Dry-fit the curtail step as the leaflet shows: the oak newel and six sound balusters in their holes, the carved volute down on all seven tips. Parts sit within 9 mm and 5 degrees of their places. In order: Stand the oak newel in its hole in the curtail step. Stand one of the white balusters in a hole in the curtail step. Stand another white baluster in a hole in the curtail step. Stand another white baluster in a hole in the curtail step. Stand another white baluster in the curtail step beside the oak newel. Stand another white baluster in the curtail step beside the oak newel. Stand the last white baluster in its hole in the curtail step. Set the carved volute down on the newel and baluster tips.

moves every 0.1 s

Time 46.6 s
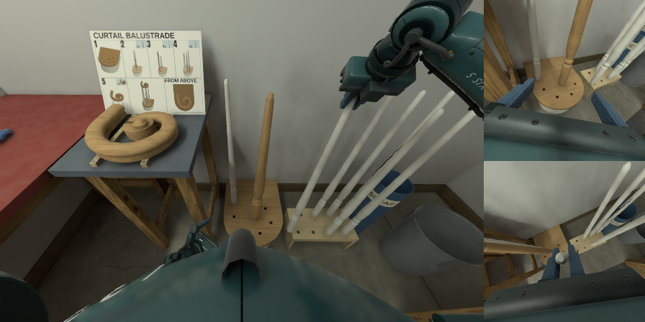C546 R566552354510585552598500481016e615541289 L480670323551547572581500442110e406606237 E500546

R444499501500485500500e479490522
R444498500500485500500e475493524
R444499500500484500500
R444499500501484500500
R444499501501485500500
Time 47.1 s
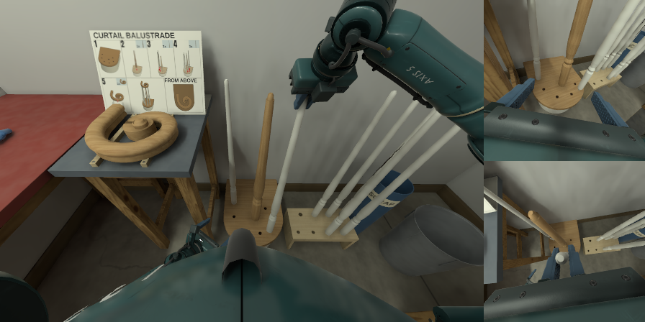C546 R535552355496585553600500509016e601538301 L480670323551547572581500442110e406606237 E500546

R443499502500485500500
R445499506500486500500
R448499513500487501500
R452499521500489501500
R456499527500490500500
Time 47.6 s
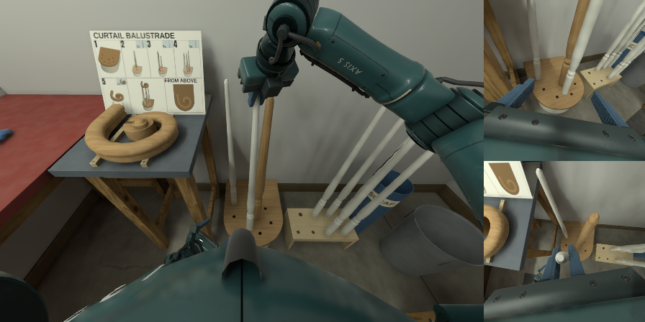C546 R506552360483585549594500533016e581536311 L480670323551547572581500442110e406606237 E500546

R463500530501492500500
R472503529501494500500
R481506525501496501500
R487508520
R490507516500499500500
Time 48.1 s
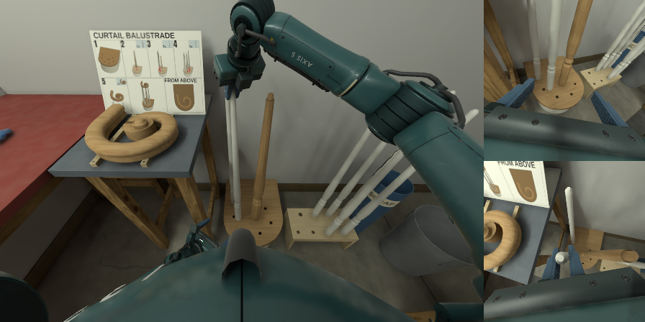C546 R492555374477585548590500543016e566536315 L480670323551547572581500442110e406606237 E500546

R492506513
R493504510
R495502508
R496501506
R497500505
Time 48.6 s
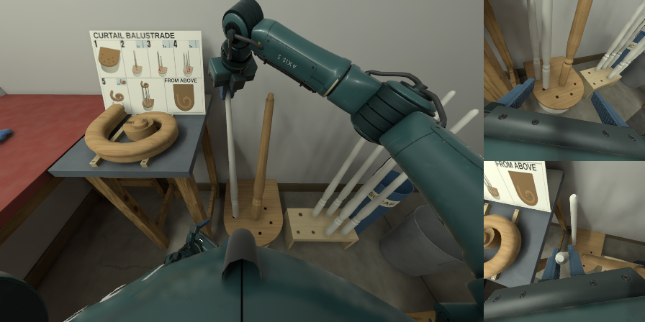C546 R488558380477585548590500543016e561536315 L480670323551547572581500442110e406606237 E500546

R496499504500499500500
R497499503
R498499502
hold
R500499500
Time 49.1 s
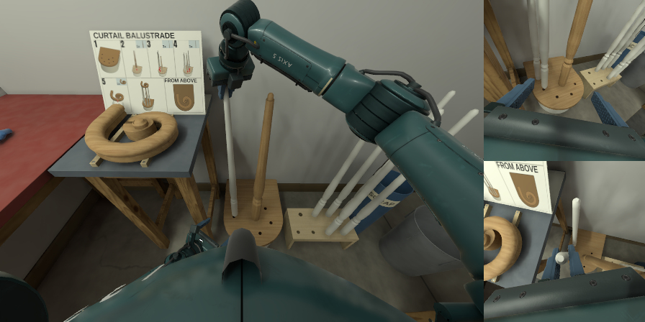C546 R487558382477585547590500544016e558535315 L480670323551547572581500442110e406606237 E500546

hold
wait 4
R499500500
hold
R498501499
R498501499
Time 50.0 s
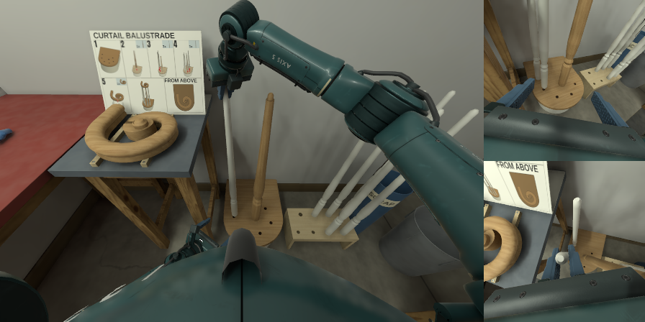C546 R486558382477585547590500544016e558535315 L480670323551547572581500442110e406606237 E500546

R498502499
R498501500
R498501499
R498501499
R498502500
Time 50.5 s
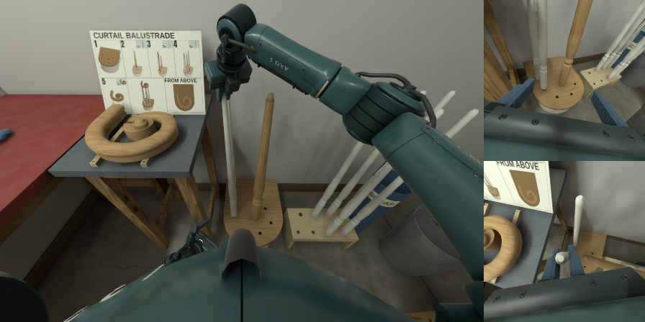C546 R485560382477585547590500544016e557536315 L480670323551547572581500442110e406606237 E500546

R499502500
R500502499
R501503499
R500504500
R500503500
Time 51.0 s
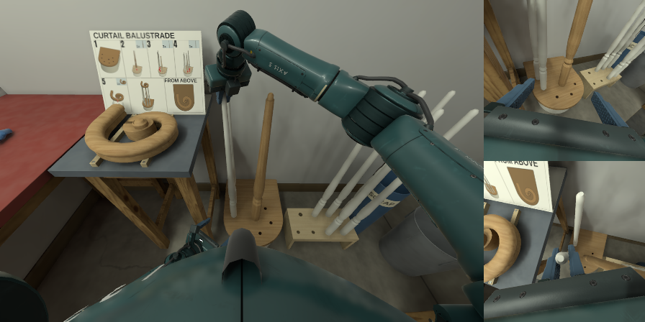C546 R485562382477585547590500544016e558537315 L480670323551547572581500442110e406606237 E500546

R500502499
R500500499
hold
hold
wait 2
R501505500
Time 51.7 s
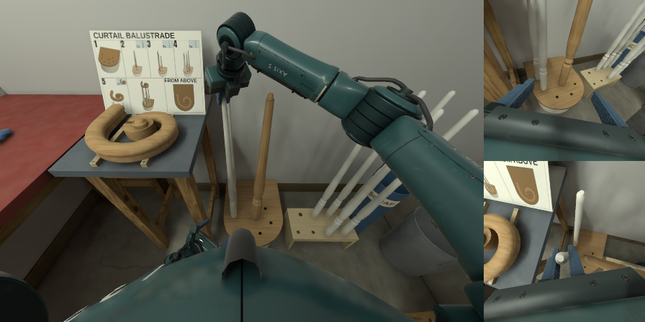C546 R485563381477585547590500544016e558538315 L480670323551547572581500442110e406606237 E500546

R502510500
R504513500
R504511500
R502506500
hold
hold
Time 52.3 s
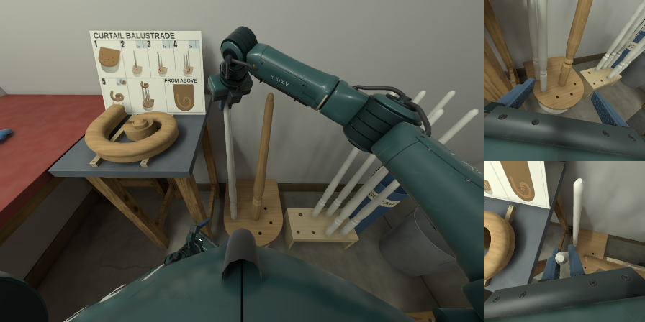C546 R486568382477585548590500544016e560541315 L480670323551547572581500442110e406606237 E500546

R500502500500500500530
hold
hold
hold
hold
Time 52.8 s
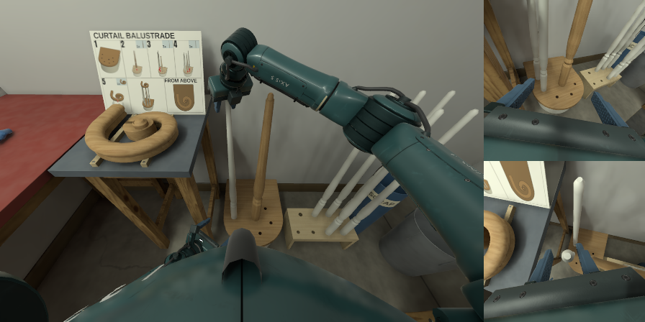C546 R486568382476585548590500544046e560541315 L480670323551547572581500442110e406606237 E500546

hold
R500494500
R500484500
R501470500
R502457500500501500500
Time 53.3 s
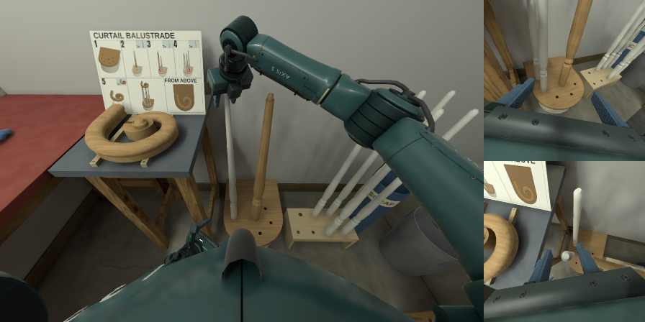C546 R486561382476585548590500544046e559537315 L480670323551547572581500442110e406606237 E500546

R513458498500503500500
R531471494500506500500
R548485493499509500500
R554494492499511500500
R554499491499511500500
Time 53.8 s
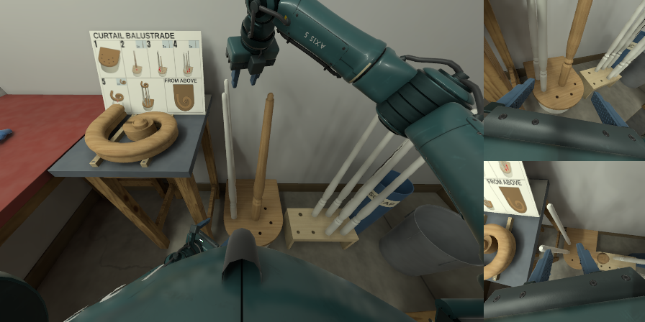C546 R504548379483585550595500532046e571531314 L480670323551547572581500442110e406606237 E500546

R555501491499511500500
R555501491499511500500
R555501491500511500500
R555501491500511500500
R556500491499511500500
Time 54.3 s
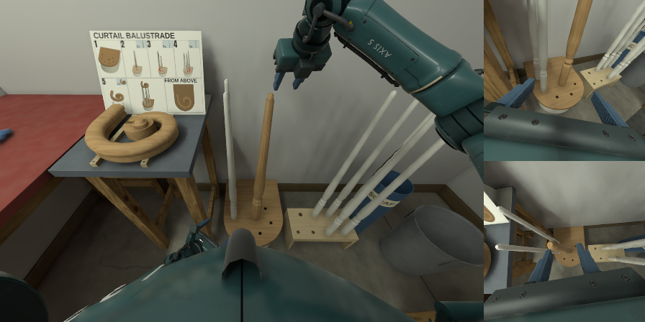C546 R534548374493585552599501512046e594534306 L480670323551547572581500442110e406606237 E500546

R555500491499511500500
R554500491499511499500
R554500491499511499500
R555500491499511500500
R555500490499511500500
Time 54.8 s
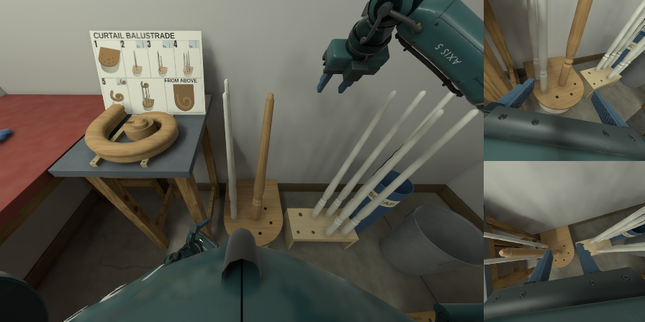C546 R564548369503586551600501492046e610536294 L480670323551547572581500442110e406606237 E500546

R555500490499511500500
R554500490500511500500
R555500490500511500500
R555500491499511499500
R555500491499511499500
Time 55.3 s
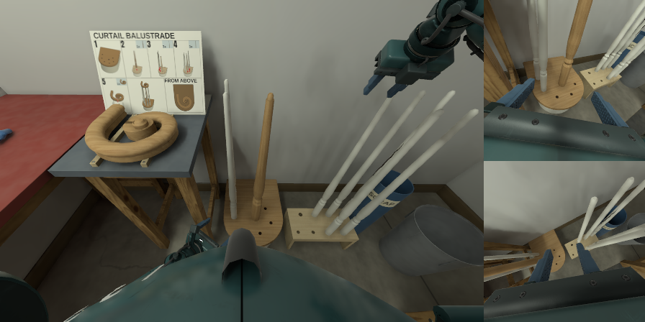C546 R593548363514586549596501472046e622537281 L480670323551547572581500442110e406606237 E500546

R555500490500512500500
R555500490500512500500
R554500490499511500500
R554501490499511500500
R547509491500509500500
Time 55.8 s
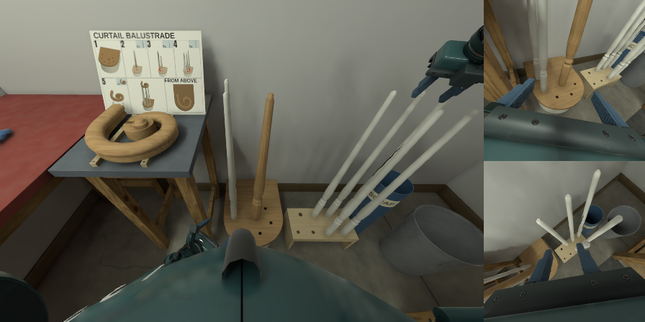C546 R623548358523587544588501452046e628537270 L480670323551547572581500442110e406606237 E500546

R534524494500507499500
R519534497500504499500
R507535499
R501530499
R500525500
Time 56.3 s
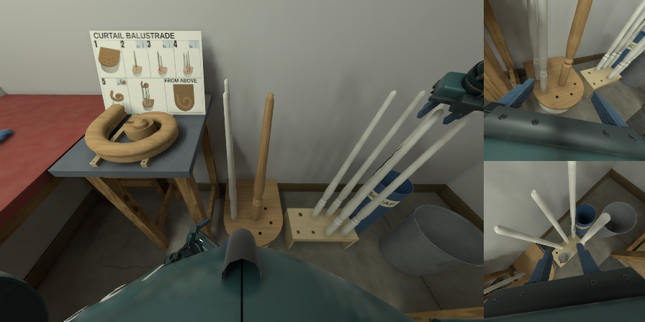C546 R633563356527586543584500446046e631540262 L480670323551547572581500442110e406606237 E500546

R500517500
hold
hold
R499500500
hold
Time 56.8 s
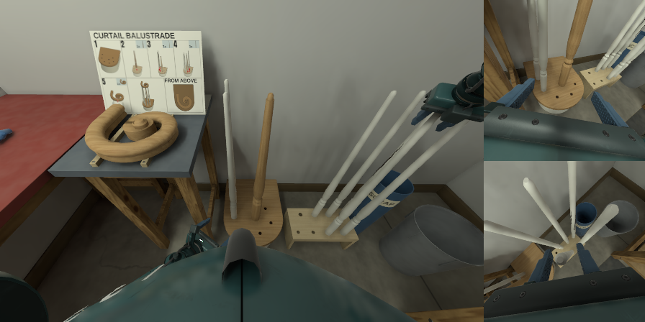C546 R633568356527586543584500446046e631541261 L480670323551547572581500442110e406606237 E500546

R500500500500500500460
R500500500500500500460
R500500500500500500460
hold
hold
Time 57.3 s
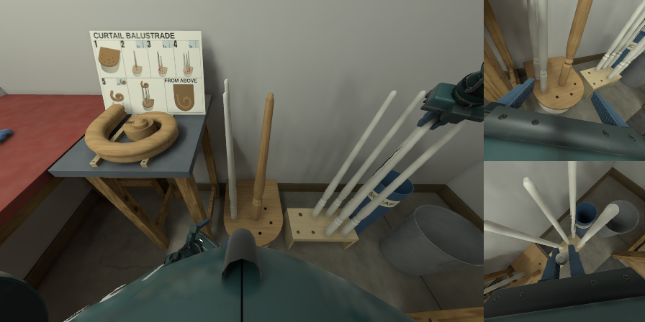C546 R633568356527586543584500446017e631541261 L480670323551547572581500442110e406606237 E500546

hold
R500495500
R500486500
R500476500
R499469500
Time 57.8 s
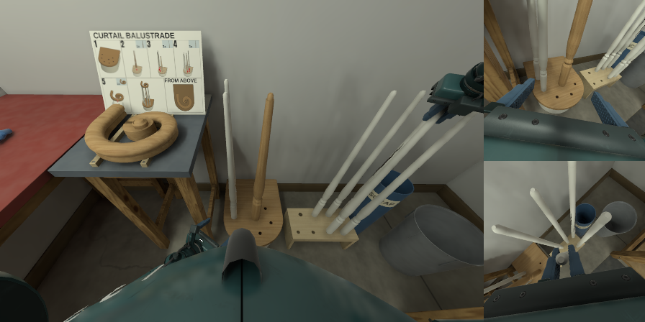C546 R633561356527587542584500446016e631540263 L480670323551547572581500442110e406606237 E500546

R492470500
R480475500
R465483500501498500500
R453491501501495501500
R447497501500493501500e495499513
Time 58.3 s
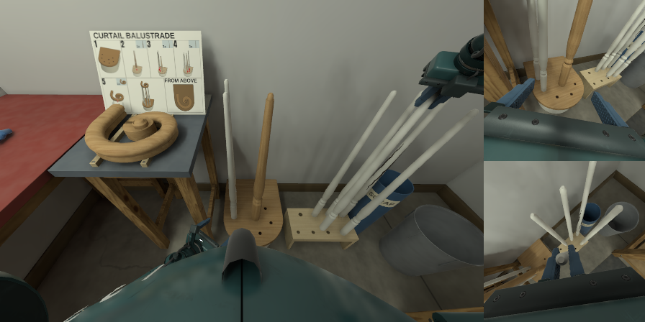C546 R616552356524587544587501451016e628539269 L480670323551547572581500442110e406606237 E500546

R445500501500491500500e493498514
R445499500500489499500
R445499500500487500500
R445499501500485500500
R444499501500484500500
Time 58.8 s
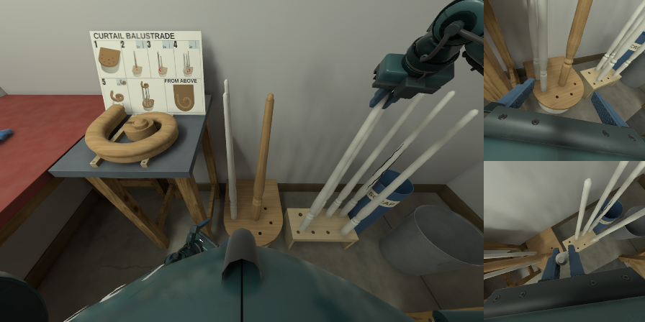C546 R586553356514587548596500472016e623539278 L480670323551547572581500442110e407606237 E500546

R444499500500483500500
R444499498500482500500
R445499497500482500500
R445499495501482501500e484498519
R444499495500482501500e482497520
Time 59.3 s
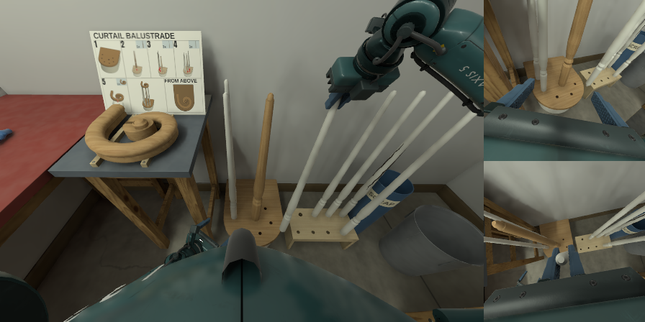C546 R556553355497586550600500505016e615539290 L480670323551547572581500442110e407606237 E500546

R444499496500483500500
R445500497500484500500
R445499499500485500500
R446498500501487501500
R447499501501489500500
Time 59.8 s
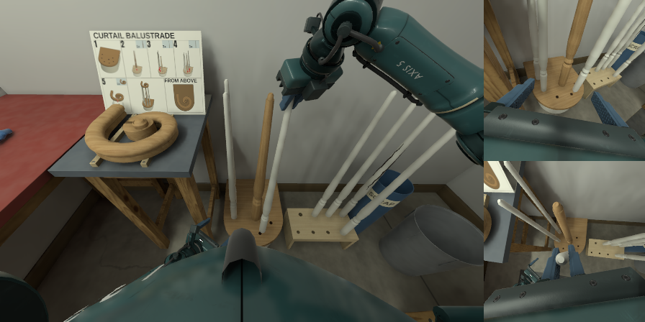C546 R526552354484586548595500532016e600538302 L480670323551547572581500442110e406606237 E500546

R453501502500491500500
R461504503500494500500
R470507504500496500500
R477507506500497500500
R483508505
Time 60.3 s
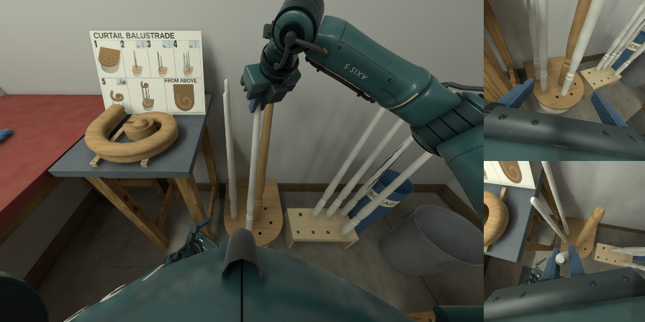C546 R509556357480587546591500541016e586538310 L480670323551547572581500442110e406606237 E500546

R486506504500499500500
R489503504
R491501504
R494501503
R495500502
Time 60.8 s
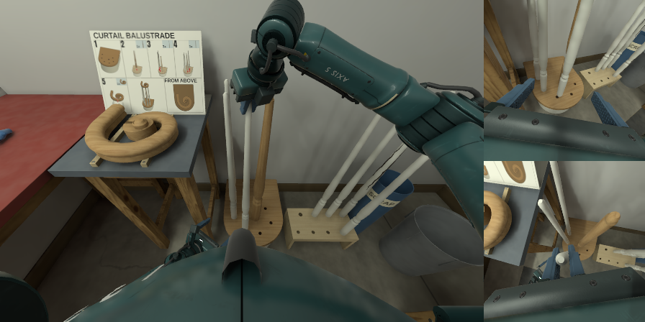C546 R504558359480587546591500541016e581538311 L480670323551547572581500442110e406606237 E500546

R495499502
R496499502
R497499501
hold
hold
hold
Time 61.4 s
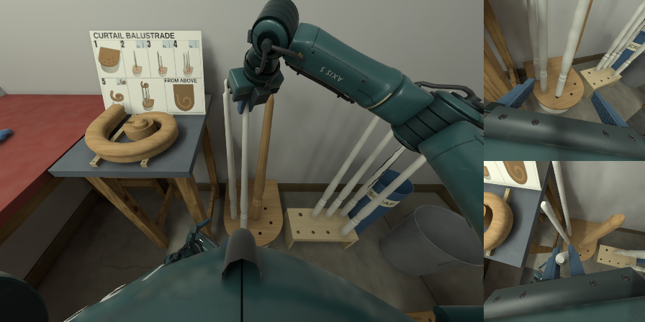C546 R502558360480587546591500541016e579538312 L480670323551547572581500442110e406606237 E500546

R500499500
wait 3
R500500499
R500502499
R499502500
R499502500
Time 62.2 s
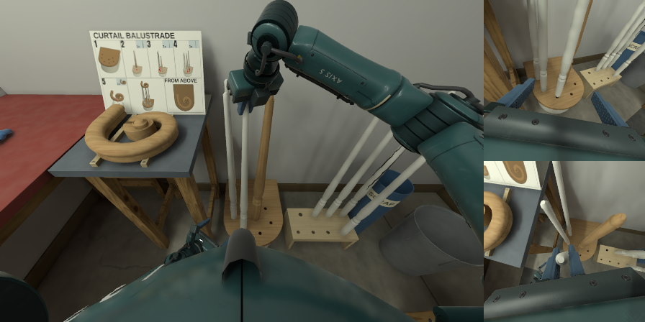C546 R502559360480587546591500541016e579539312 L480670323551547572581500442110e406606237 E500546

R499502499
R500502499
R500502500
R500502500
R500503499
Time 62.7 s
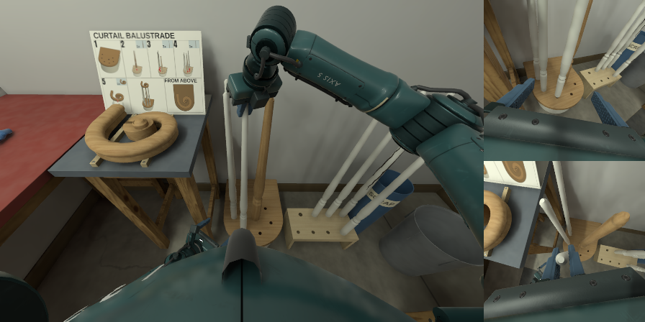C546 R502560360480587546591500541016e579540312 L480670323551547572581500442110e406606237 E500546

R500503499
R500504500
R500504500
hold
R500500500
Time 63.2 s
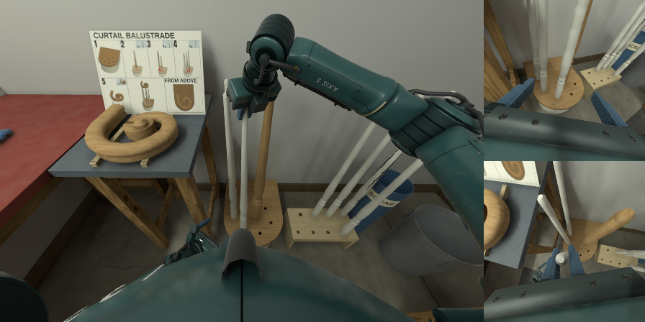C546 R501563360480587546591500541016e580541312 L480670323551547572581500442110e406606237 E500546

hold
hold
R500505499
R500511499
R500513500
R500511500
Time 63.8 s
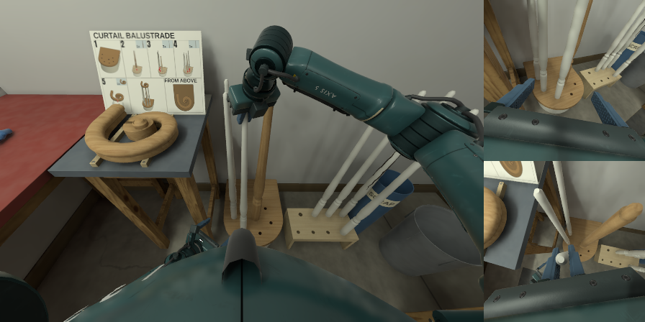C546 R501567360480587546591500541016e580543311 L480670323551547572581500442110e406606237 E500546

R500506500
hold
R500502500
hold
R500503500499500500530
hold
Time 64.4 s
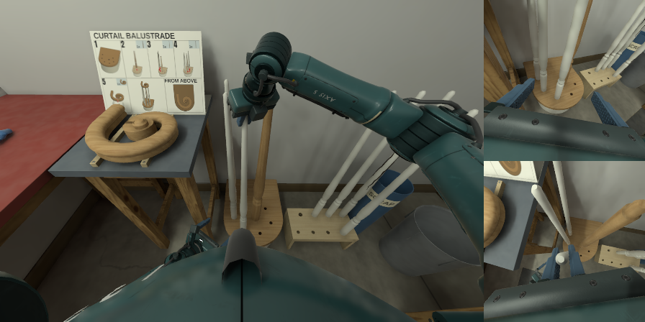C546 R501568360479587546591500541022e580544311 L480670323551547572581500442110e406606237 E500546

hold
hold
hold
hold
R500498500
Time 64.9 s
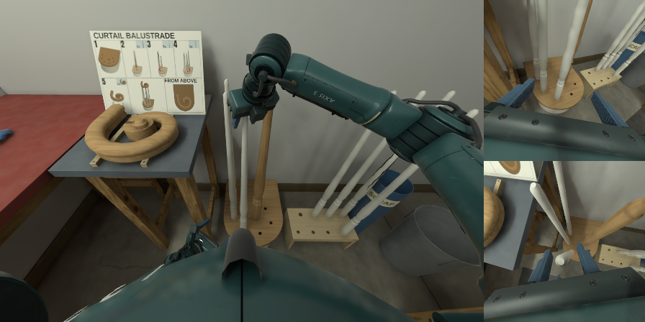C546 R501569360479587545591500541046e580544311 L480670323551547572581500442110e406606237 E500546

R500489500
R500477500
R501464500
R504457501
R520463504500504500500
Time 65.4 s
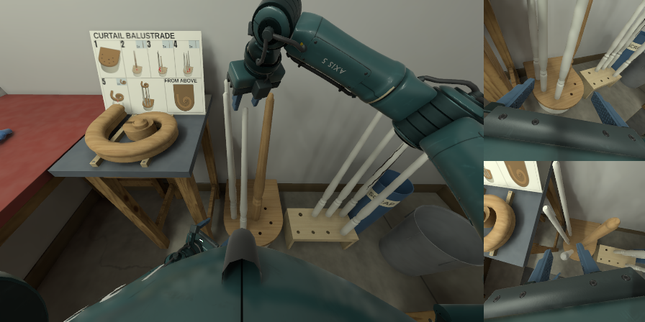C546 R503552360480587546591500541046e579537312 L480670323551547572581500442110e407606237 E500546

R537476508501508500500
R549489511501510500500
R552497512500510500500
R554500512500511500500
R554500512501511500500
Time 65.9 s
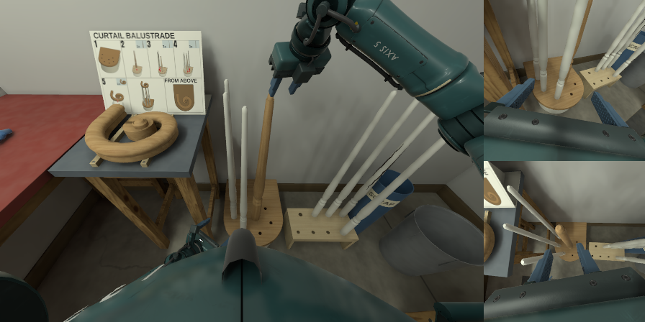C546 R530548366489586549597500522046e593535306 L480670323551547572581500442110e406606237 E500546

R554500512501511500500
R553500512500511500500
R553500512500511500500
R554500512501511500500
R554500512501511499500
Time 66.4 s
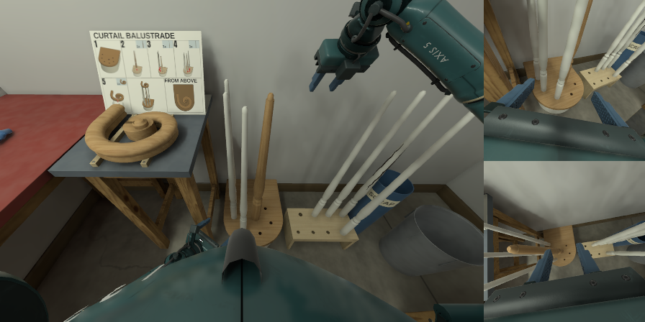C546 R559548372499586552600500502046e606536298 L480670323551547572581500442110e406606237 E500546

R554500511500511499500
R554500511500510500500
R554500511501511500500
R554500512501511500500
R553499512501511500500
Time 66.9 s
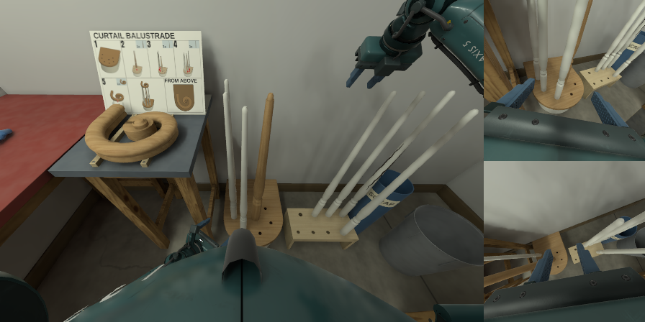C546 R588548379509585551598501482046e613536291 L480670323551547572581500442110e406606237 E500546

R553499511501511500500
R553500510500511499500
R553501511500511499500
R550504511501510500500
R538517508501507500500
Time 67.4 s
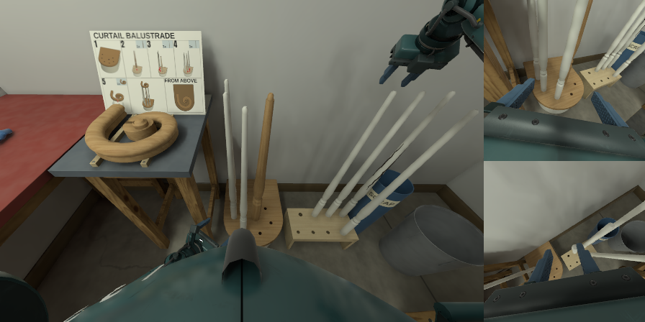C546 R616549384518585550593501464046e615535290 L480670323551547572581500442110e406606237 E500546

R524530505501505499500
R511536502500503499500
R503533500
R500527500
R500521500
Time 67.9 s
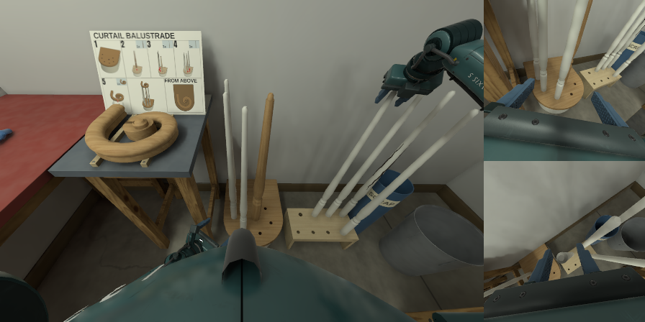C546 R620566385521585549592500461046e617541287 L480670323551547572581500442110e406606237 E500546

R499511500
R499504500
R500500500
hold
R500500500500500500460
R500500500500500500460
